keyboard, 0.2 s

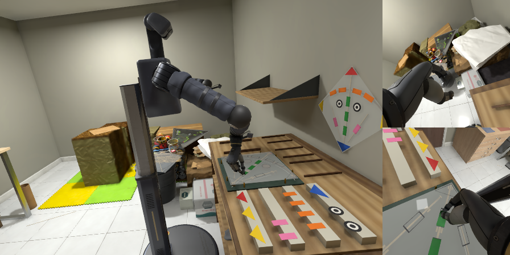R 216 531 913, 39 92 -7, -76 28 -59, 0, tips 15 42 124, 16 54 126, 6 44 68, -10 41 60, -21 40 54. L 102 284 1528, 0 100 0, 19 0 -98, 33, tips 15 -23 125, 24 -71 126, 6 -71 125, -10 -40 66, -21 -39 59. Base. Camera 1427, -3 27 96, 99 11 0

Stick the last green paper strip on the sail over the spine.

R> d1 f1 w1 k8 j7 index 0 2 0 middle 0 0 2 ring 0 1 1 little -1 -1 2
